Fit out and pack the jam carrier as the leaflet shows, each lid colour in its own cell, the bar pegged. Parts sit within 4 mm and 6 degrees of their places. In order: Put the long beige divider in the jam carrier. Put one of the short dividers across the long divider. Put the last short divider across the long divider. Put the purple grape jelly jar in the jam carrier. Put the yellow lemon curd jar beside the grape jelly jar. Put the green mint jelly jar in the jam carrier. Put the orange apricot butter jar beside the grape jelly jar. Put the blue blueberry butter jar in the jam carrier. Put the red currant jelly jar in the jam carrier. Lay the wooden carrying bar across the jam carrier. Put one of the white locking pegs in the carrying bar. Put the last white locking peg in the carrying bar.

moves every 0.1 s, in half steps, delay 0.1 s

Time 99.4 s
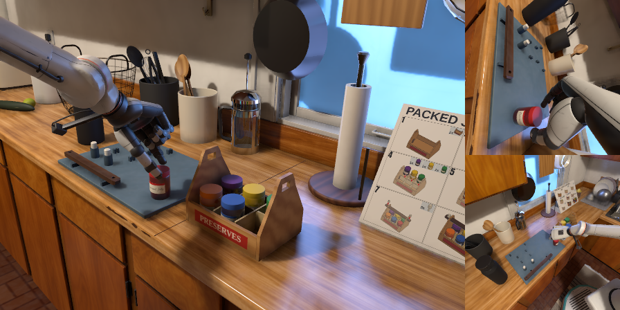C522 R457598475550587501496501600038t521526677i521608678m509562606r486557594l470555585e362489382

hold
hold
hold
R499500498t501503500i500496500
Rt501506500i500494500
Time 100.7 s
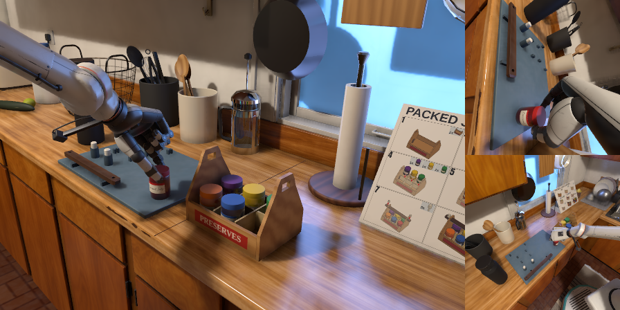C522 R457600475550586501496501600026t522533676i522599678m509561601r486557590l470556581e363489383

R504420494t503538488i505463488r500500496
R509402490501502502500t503536489i505465489m500500496r500501496l500501497
R517396484501504502500t503534490i505467490m500500496r499501496l500501497
R525398478500504500500t502531492i504469491m500500496r499501496l500501497
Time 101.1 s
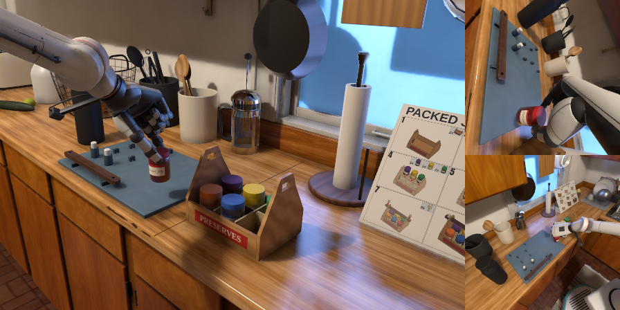C522 R458585474550586502497500600026t522533676i521599678m509562596r486557585l470557577e358488378

R537408470498506501500t502529492i504471491m500500496r499501496l500501497
R550416460498508501500t502528493i503472492m500501497
R561430451500510500500t502526494i504473493r500502498l500501498
R570446445500510500500i503474493m500502498r500502499l500501499
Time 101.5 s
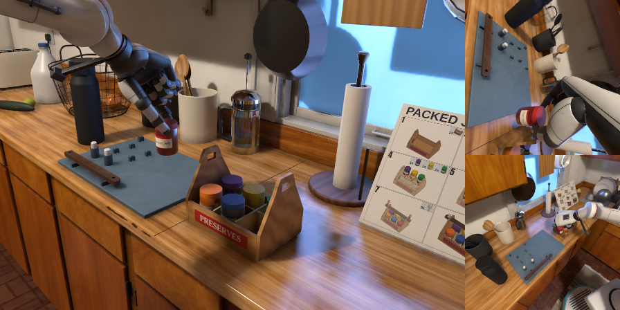C522 R466565468550587500501500600026t522533676i522599678m509562591r486559581l469559573e355488376

R577462442500512500500r500502499
R580476438499512498500t502525493i503475493
R584486437499512498500t502525494i503476494
R582494438499512498500
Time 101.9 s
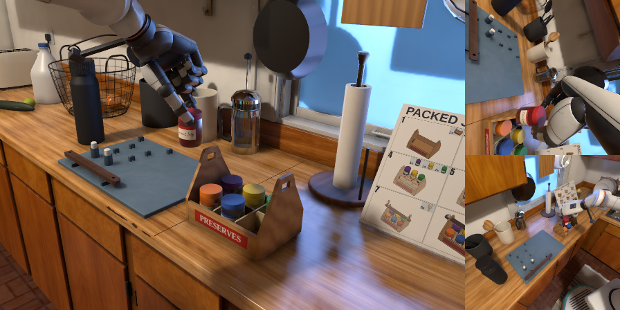C522 R482557456550587496509500600027t522533676i522599678m509564589r486560579l469559572e360488377

R582502438499514498500t501526493i503474493
R579510437499514498500
R576524440499512498500
R570538445499510498500
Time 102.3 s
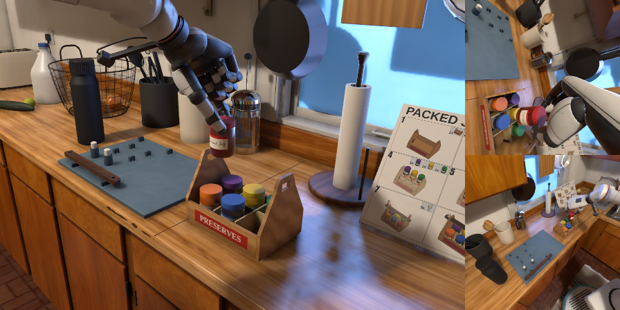C522 R500558442548587491518500598027t521533676i521599678m509564589r486561579l469560572e370490379

R560560454498508496500t502525494i504475493
R547576462498508496500
R529586476
R516582486501502497500
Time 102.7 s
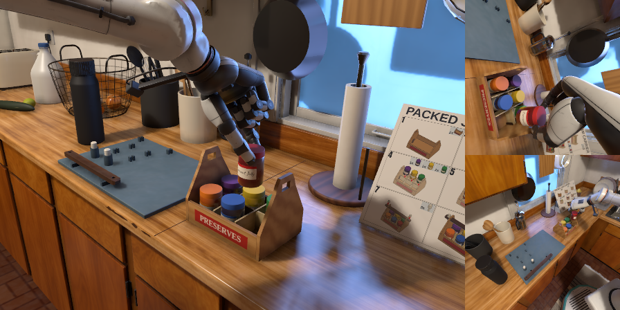C522 R513571431548587488524500597027t521533676i522599678m509564589r486561579l469560572e381493380

R504566494t502526494i503473493
R499544498
R496522500
hold
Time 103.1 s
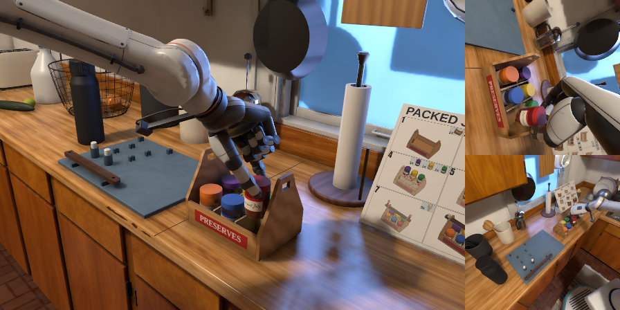C522 R516585429548587488525500597027t521533676i521599678m509564589r486561579l469560572e385495380

Rt502525494i504476494
hold
Rt501523494i503477494
hold
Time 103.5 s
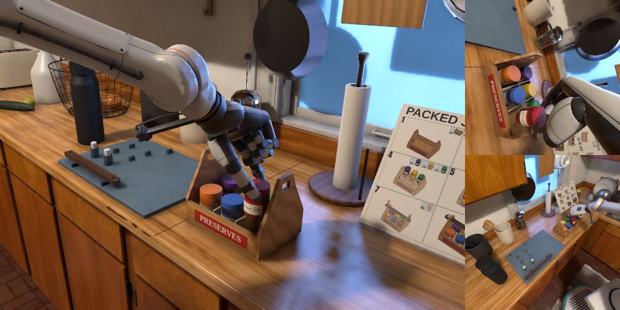C522 R516586429548587488525500597028t521533676i523599678m509564589r486561579l469560572e385495380

Rt502524494
R496498500t502525494i503476494
hold
R497496499
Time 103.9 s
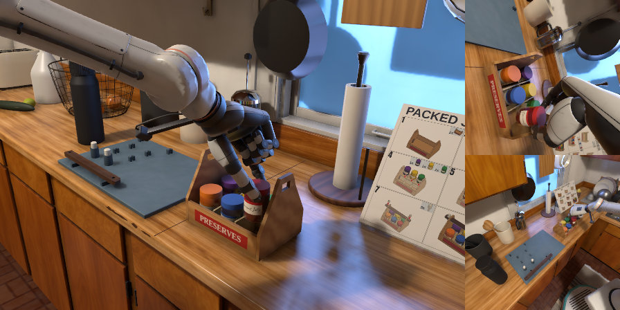C522 R516587429548587488525500597027t521533676i522599678m509564589r486561579l469560572e385495380

hold
hold
R501504497500504500500
R503514497
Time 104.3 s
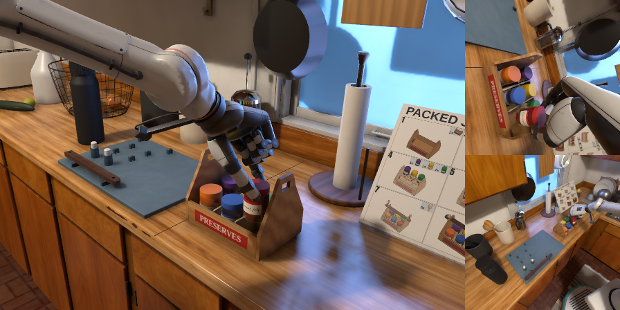C522 R516586429548587488525500597027t521533676i522599678m509564589r486561579l469560572e385495380

R503532497501502502500
R499544498
R499548498
R497542499
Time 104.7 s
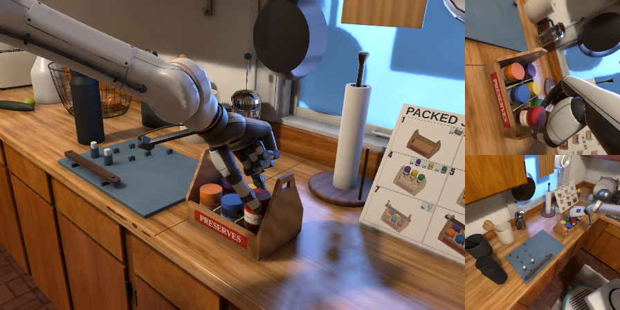C522 R516593429547587487527500596027t521533676i522599678m509564589r486561579l469560572e388497381

R497532497
R497522499
hold
R497500499
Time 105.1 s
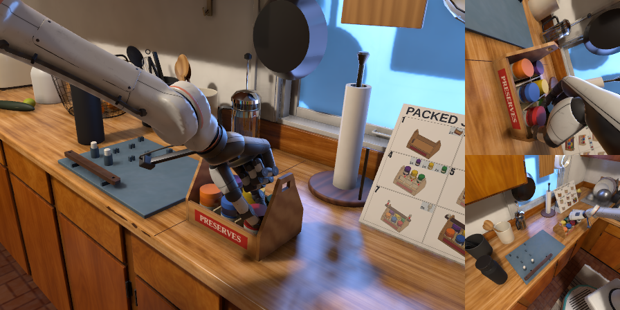C522 R516601429547587487527500596027t521533676i522599678m509564589r486561579l469560572e391498382

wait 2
Rt501512498i501488498
R497498499t501500500i500499500
Rt500499500i500501500
Rt500499500i500501500
Rt500498500i500502500
R499494498t500498500i500502500
